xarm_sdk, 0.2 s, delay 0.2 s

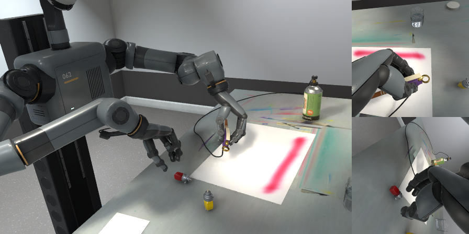R 507 -89 86, 43 -1 -90, 5 100 1, 36, tips 16 20 124, 26 73 124, 6 73 125, -13 40 66. L 636 28 125, -12 -47 -88, -87 -38 32, 9, tips 17 -34 123, 25 -59 125, 6 -60 124, -13 -56 121. Camera 937 -700 545, -50 77 -40, 86 50 -9
right.set_servo_cartesian([506.9, -88.8, 86.1, 179.6, 25.4, 177.1])
right.set_gripper_position(316)
right.move_thumb(16.2, 20.5, 123.6)
right.move_index(25.9, 72.7, 124.5)
right.move_middle(5.6, 72.7, 124.8)
right.move_ring(-13.1, 40.0, 66.4)
left.set_servo_cartesian([636.3, 28.1, 124.8, 160.1, -21.1, -59.2])
left.set_gripper_position(79)
left.move_thumb(17.0, -34.0, 123.0)
left.move_index(24.6, -59.1, 124.7)
left.move_middle(5.6, -59.6, 124.4)
left.move_ring(-13.4, -55.9, 121.0)

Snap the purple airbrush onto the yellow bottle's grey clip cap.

right.set_servo_cartesian([564.4, -158.3, 118.1, 179.2, 19.6, 172.1])
right.set_gripper_position(322)
right.move_thumb(16.3, 20.1, 123.6)
right.move_index(25.6, 73.0, 124.5)
right.move_middle(5.6, 72.9, 124.7)
right.move_ring(-13.3, 40.2, 66.2)
left.set_servo_cartesian([628.4, -44.1, 117.6, 175.0, -25.2, -60.9])
left.set_gripper_position(0)
left.move_thumb(21.3, -64.6, 109.5)
left.move_index(23.1, -40.5, 116.8)
left.move_middle(5.6, -49.0, 119.6)
left.move_ring(-13.4, -51.2, 119.1)
